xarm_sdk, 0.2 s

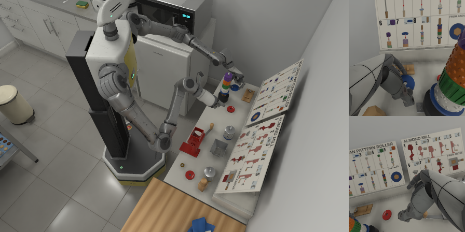R 608 -73 1013, 54 43 -73, 62 -78 -1, 48, tips 11 7 134, 16 95 136, 7 47 80, -11 44 71. L 759 168 862, -8 -49 -87, -99 15 0, 29, tips 14 -20 125, 18 -80 125, 7 -49 68, -11 -46 60. Base. Camera 406 -941 2064, -3 58 -81, 100 5 -1
right.set_servo_cartesian([608.4, -73.4, 1013.4, -179.6, -43.5, 38.3])
right.set_gripper_position(395)
right.move_thumb(11.4, 6.6, 133.9)
right.move_index(16.3, 94.8, 135.8)
right.move_middle(6.9, 47.2, 79.8)
right.move_ring(-10.6, 43.7, 71.3)
left.set_servo_cartesian([759.1, 167.8, 861.7, -180.0, -29.9, -98.8])
left.set_gripper_position(234)
left.move_thumb(14.3, -19.6, 124.9)
left.move_index(17.8, -80.2, 125.1)
left.move_middle(6.8, -48.5, 67.9)
left.move_ring(-10.9, -46.3, 60.1)
base.move(0.0, 0.0, 0.0)

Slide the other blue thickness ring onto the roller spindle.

right.set_servo_cartesian([607.9, -80.0, 1010.9, -180.2, -43.2, 36.4])
right.move_thumb(11.5, 6.4, 134.0)
right.move_index(16.5, 94.9, 135.8)
right.move_middle(6.9, 47.2, 79.9)
right.move_ring(-10.6, 43.6, 71.1)
left.set_servo_cartesian([739.5, 174.3, 912.3, -180.1, -30.0, -97.0])
left.set_gripper_position(3)
left.move_thumb(15.7, -40.2, 119.1)
left.move_index(20.0, -60.7, 117.4)
left.move_middle(6.9, -48.3, 68.2)
left.move_ring(-10.8, -46.2, 60.3)
base.move(-0.2, -0.1, 0.0)
